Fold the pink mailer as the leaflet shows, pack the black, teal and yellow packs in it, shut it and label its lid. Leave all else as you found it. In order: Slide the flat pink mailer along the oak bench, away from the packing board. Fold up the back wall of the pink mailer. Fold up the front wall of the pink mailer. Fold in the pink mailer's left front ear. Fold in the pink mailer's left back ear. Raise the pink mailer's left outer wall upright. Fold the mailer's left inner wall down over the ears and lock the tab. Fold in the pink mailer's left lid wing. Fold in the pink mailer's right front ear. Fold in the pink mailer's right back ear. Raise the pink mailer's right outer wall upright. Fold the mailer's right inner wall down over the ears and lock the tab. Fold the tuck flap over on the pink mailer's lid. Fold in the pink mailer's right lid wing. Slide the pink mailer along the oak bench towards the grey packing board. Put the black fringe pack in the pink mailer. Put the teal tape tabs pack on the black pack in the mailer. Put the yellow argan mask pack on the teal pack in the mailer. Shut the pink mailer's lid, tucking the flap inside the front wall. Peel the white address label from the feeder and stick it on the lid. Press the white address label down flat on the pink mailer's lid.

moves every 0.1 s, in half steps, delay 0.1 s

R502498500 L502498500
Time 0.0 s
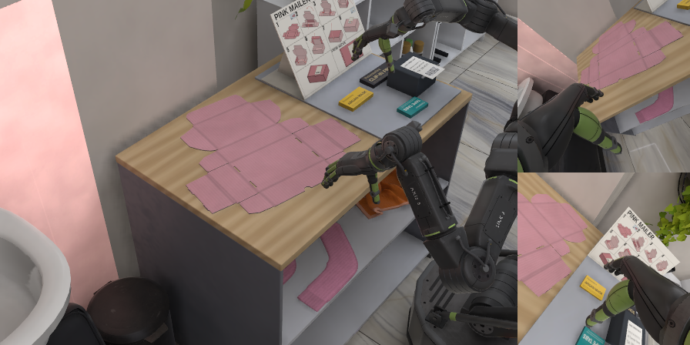C541 R575745645501600500421500561096t515488623i521606624m504606625r487607622l472604602e651724674 L550760530500600501579500439096t515512623i521394624m504394625r487393622l472396602e603761468

B500502500
B499507499
B499514498
B499521497
B498528496
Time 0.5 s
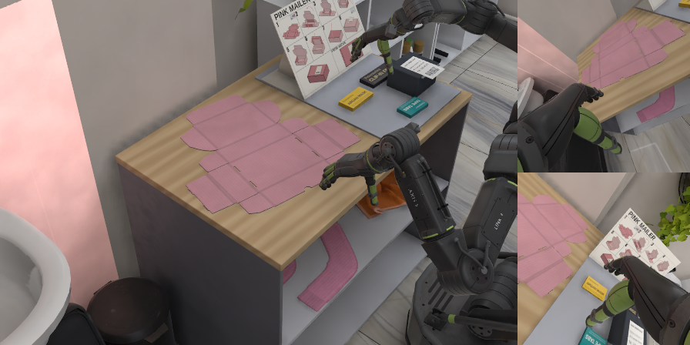C541 R573745642501600500421500561096t515488623i521606624m504606625r487607622l472604602e650724671 L548760527500600500579500439096t515512623i521394624m504394625r487393622l472396602e601761466

B497534495
B497540494
B497545494
B496550493
B496554492
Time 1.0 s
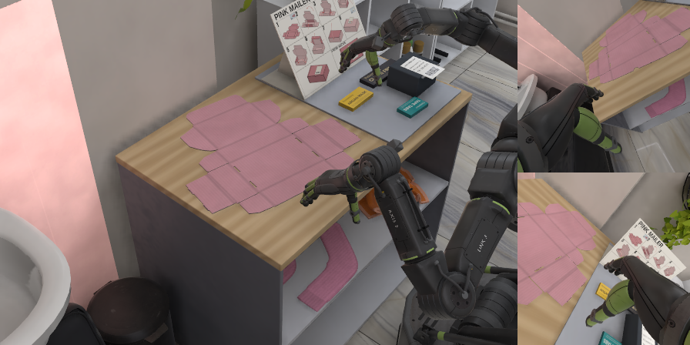C541 R563745627501600500422500563096t515488623i521606624m504606625r487607622l472604602e641724655 L535760512500600500578500437096t515512623i521394624m504394625r487393622l472396602e588761451

B496556492
B496560492
B496561491
B496562491
B495563491
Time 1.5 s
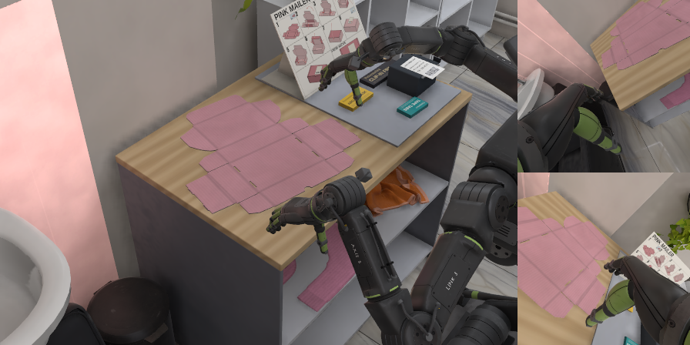C541 R547745604501600500424500565096t515488623i521606624m504606625r487607622l472604602e626724631 L516760491500600501576500435096t515512623i521394624m504394625r487393622l472396602e567761428

B495562491
B496561491
B496559492
B496556492
B496552493
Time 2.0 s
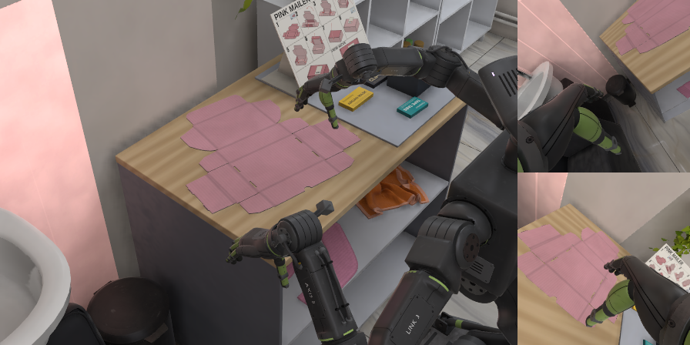C541 R529745580501600500427500568096t515488623i521606624m504606625r487607622l472604602e610724605 L495760468500600501574500432096t515512623i521394624m504394625r487393622l472396602e544761404

B496548493
B497543494
B497538494
B498531495
B498525496
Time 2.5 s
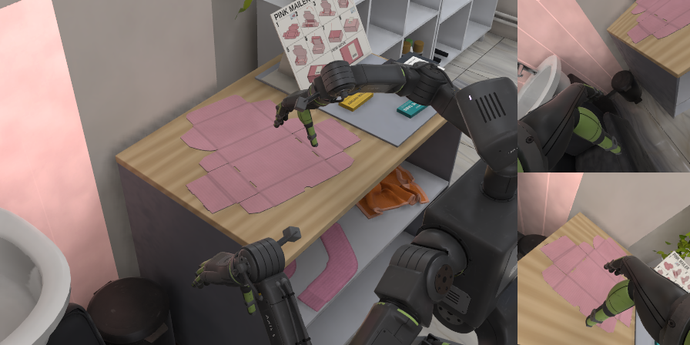C541 R516745564501600500428500570096t515488623i521606624m504606625r487607622l472604602e597724586 L479760453500600501572500430096t515512623i521394624m504394625r487393622l472396602e525761387

B499519498
B499512499
B499505499
hold
hold
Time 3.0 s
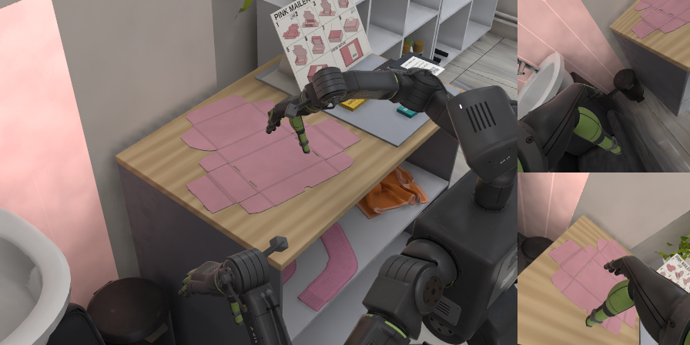C541 R513745559501600500429500570096t515488623i521606624m504606625r487607622l472604602e592724579 L474760448500600501571500430096t515512623i521394624m504394625r487393622l472396602e519761381

hold
hold
hold
Lr500501500
Li501500500m501500500r500518501l500505503
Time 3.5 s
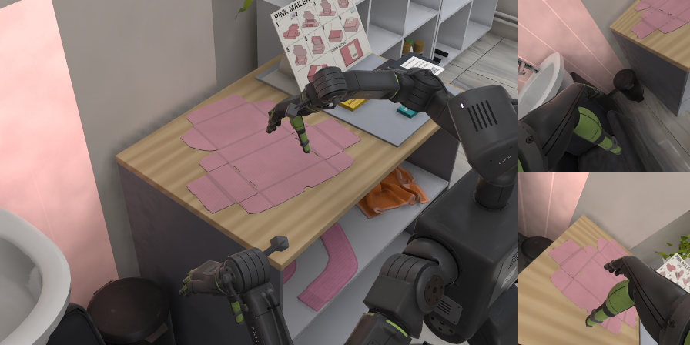C541 R513745559501600500429500570096t515488623i521606624m504606625r487607622l472604602e592724579 L474760448500600501571500430096t515512623i521394624m504394625r487393622l472396602e519761381

R503498503 Li502500500r501547490l503533506
Li502500500m502500500r502562461l507560489
Lr502544450l507557460
Lr501518458l502529455
Ll501505472
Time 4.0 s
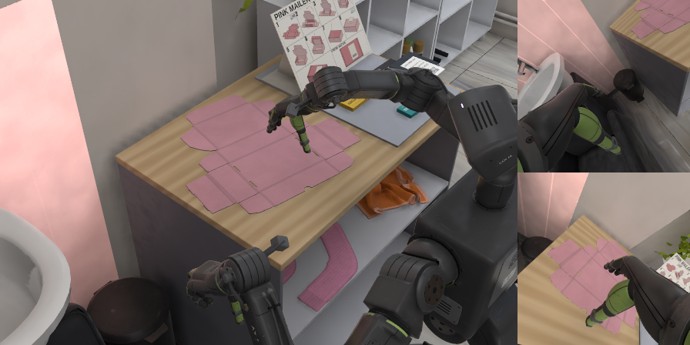C541 R513745560501600500429500570096t515488623i521606624m504606625r487607622l472604602e592724579 L474760448500600501571500430096t515512623i523394624m506394625r489459579l478462580e519761381

Lr501500494
Lr501500498l501500498
Rr500499500 Lr500500498l501500498
Ri501500500m501500500r500482501l500495503
Ri502500500r501452490l503467506 Ll500500498
Ri502500500m502500500r502438461l507440489 Ll500500498
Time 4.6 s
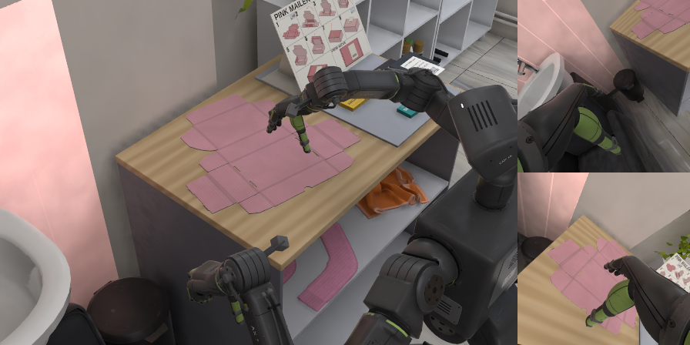C541 R513745560501600500429500570096t515488623i521606624m504606625r487602622l472603603e592724579 L474760448500600501571500430096t515512623i523394624m506394625r490460566l479461562e519761381

Rr502457449l507443460
Rr501483462l502471455
Rr501498481l500496471
Rl500501489
Rr500500495l501500496
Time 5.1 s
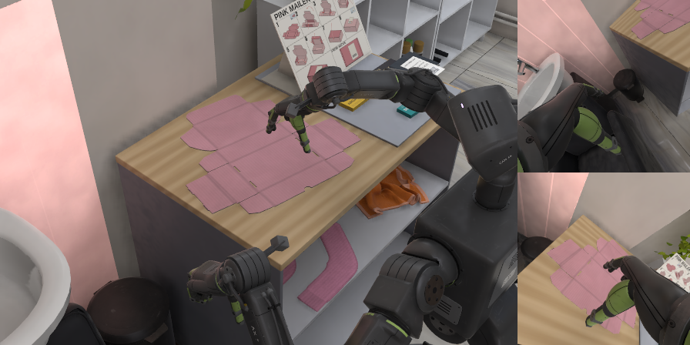C541 R513745560501600500429500570096t515488623i523606624m506606625r490540569l478539563e592724579 L474760448500600501571500430096t515512623i523394624m506394625r490460566l479461560e519761381

R502500498r500500498
R501502496496498501500
R500506492490496500500
R501510488486496499500e503502503
R500514482482496500500e503498503
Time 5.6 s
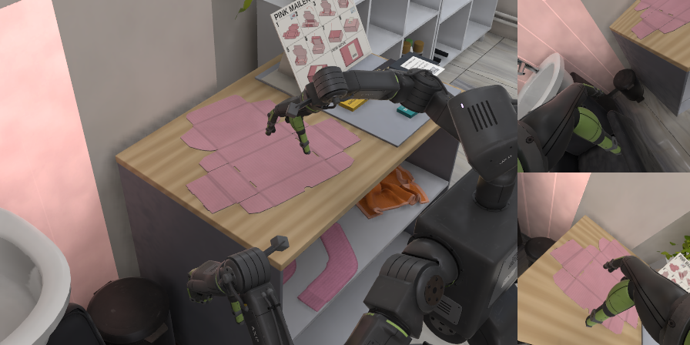C541 R513746558501600497428503569096t515488623i523606624m506606625r490540566l479539560e592725579 L474760448500600501571500430096t515512623i523394624m506394625r490460566l479461560e519761381

R499514477475494501500e505504505
R498516471471492502500e507510508
R497516467465492502500e505514507
R498512461461494502500e508512508
R499508457454494502500e512512511
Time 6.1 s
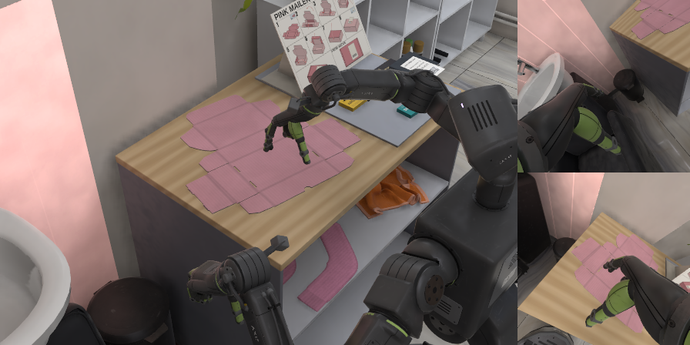C541 R511751550501596473424518562096t515488623i523606624m506606625r490540566l479539560e594727581 L474760449500600501571500430096t515512623i523394624m506394625r490460566l479461560e519761381

R499502451448496503500e512514511
R499492451444498504500e512516511
R496482452438500505500e512518511
R495468458434504504500e514518511
R493458466430508503500e516520512
